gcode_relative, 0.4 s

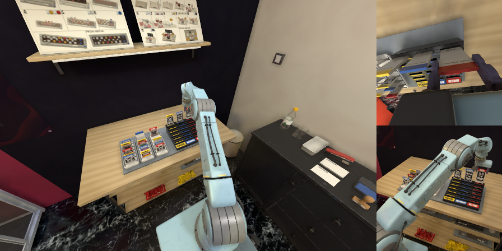R 764 -215 186, 22 0 -98, 1 -100 0, 57. Base. Camera 15 146 739, 67 -35 -65, -46 -89 0

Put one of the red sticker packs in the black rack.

G91 G1 X0.8 Y0.2 Z-17.8 A0.0 B0.0 C0.0 S54.7
